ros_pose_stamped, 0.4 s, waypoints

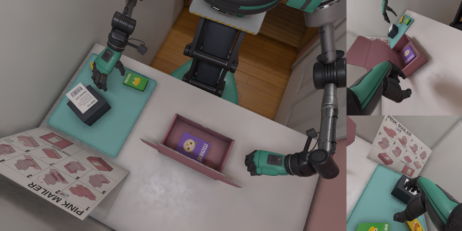R 440 -298 938, 17 0 -99, 93 -32 16, 78, tips 15 0 125, 21 93 126, 4 93 126, -12 94 122, -28 94 107. L 535 295 929, 25 2 -97, -3 100 1, 18, tips 15 -24 124, 15 -70 125, 6 -44 74, -10 -40 66, -22 -39 60. Base. Camera 685 61 1696, -26 -12 -96, -39 92 -1
right_pose: {position: {x: 0.4404, y: -0.2975, z: 0.9382}, orientation: {x: 0.810, y: 0.580, z: 0.066, w: 0.050}}
right_gripper: {position: 0.0782}
right_thumb: {thumb_x: 0.0148, thumb_y: 0.0001, thumb_z: 0.1248}
right_index: {index_x: 0.0210, index_y: 0.0932, index_z: 0.1258}
right_middle: {middle_x: 0.0040, middle_y: 0.0935, middle_z: 0.1255}
right_ring: {ring_x: -0.0125, ring_y: 0.0945, ring_z: 0.1216}
right_little: {little_x: -0.0278, little_y: 0.0945, little_z: 0.1067}
left_pose: {position: {x: 0.5347, y: 0.2949, z: 0.9289}, orientation: {x: -0.013, y: 0.992, z: 0.006, w: 0.126}}
left_gripper: {position: 0.0182}
left_thumb: {thumb_x: 0.0152, thumb_y: -0.0236, thumb_z: 0.1244}
left_index: {index_x: 0.0151, index_y: -0.0700, index_z: 0.1253}
left_middle: {middle_x: 0.0062, middle_y: -0.0435, middle_z: 0.0744}
left_ring: {ring_x: -0.0100, ring_y: -0.0402, ring_z: 0.0662}
left_little: {little_x: -0.0215, little_y: -0.0389, little_z: 0.0598}
base: {forward: 0.0000, left: 0.0000, turn_left: 0.000}

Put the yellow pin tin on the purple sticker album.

right_pose: {position: {x: 0.3984, y: -0.4126, z: 0.9310}, orientation: {x: 0.923, y: 0.384, z: -0.026, w: -0.008}}
right_gripper: {position: 0.0784}
right_thumb: {thumb_x: 0.0148, thumb_y: 0.0002, thumb_z: 0.1249}
right_index: {index_x: 0.0210, index_y: 0.0935, index_z: 0.1258}
right_middle: {middle_x: 0.0038, middle_y: 0.0933, middle_z: 0.1255}
right_ring: {ring_x: -0.0125, ring_y: 0.0943, ring_z: 0.1216}
right_little: {little_x: -0.0278, little_y: 0.0951, little_z: 0.1073}
left_pose: {position: {x: 0.5348, y: 0.2948, z: 0.9288}, orientation: {x: -0.013, y: 0.992, z: 0.006, w: 0.126}}
left_thumb: {thumb_x: 0.0154, thumb_y: -0.0236, thumb_z: 0.1244}
left_index: {index_x: 0.0149, index_y: -0.0703, index_z: 0.1253}
left_middle: {middle_x: 0.0061, middle_y: -0.0435, middle_z: 0.0745}
left_ring: {ring_x: -0.0099, ring_y: -0.0402, ring_z: 0.0665}
left_little: {little_x: -0.0209, little_y: -0.0390, little_z: 0.0601}
base: {forward: 0.0001, left: 0.0000, turn_left: 0.000}
